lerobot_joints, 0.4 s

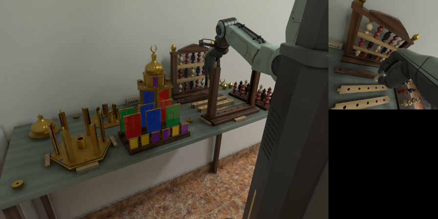R joints -24 -2 110 -10 -72 16, 532 186 143, 1 0 -100, 99 15 1, 7, tips 19 42 149, 31 68 150, 8 68 149, -13 51 68. Torso joints 753. Base. Camera -457 284 423, 89 12 -43, 13 -99 -1
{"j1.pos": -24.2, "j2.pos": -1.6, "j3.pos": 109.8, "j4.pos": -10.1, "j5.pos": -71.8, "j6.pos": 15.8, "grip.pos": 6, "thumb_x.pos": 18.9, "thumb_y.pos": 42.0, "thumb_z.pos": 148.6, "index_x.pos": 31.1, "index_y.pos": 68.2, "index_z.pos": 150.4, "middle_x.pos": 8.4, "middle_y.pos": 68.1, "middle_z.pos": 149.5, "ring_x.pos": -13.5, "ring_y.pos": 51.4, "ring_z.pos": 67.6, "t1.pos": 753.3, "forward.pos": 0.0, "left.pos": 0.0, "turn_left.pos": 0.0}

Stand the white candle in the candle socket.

{"j1.pos": -40.9, "j2.pos": -6.7, "j3.pos": 118.6, "j4.pos": -17.6, "j5.pos": -78.3, "j6.pos": 27.8, "grip.pos": 0, "thumb_x.pos": 20.9, "thumb_y.pos": 54.7, "thumb_z.pos": 144.6, "index_x.pos": 29.5, "index_y.pos": 60.9, "index_z.pos": 148.0, "middle_x.pos": 7.7, "middle_y.pos": 64.1, "middle_z.pos": 147.6, "ring_x.pos": -13.5, "ring_y.pos": 50.9, "ring_z.pos": 67.8, "t1.pos": 753.4, "forward.pos": -0.1, "left.pos": 0.0, "turn_left.pos": 0.0}
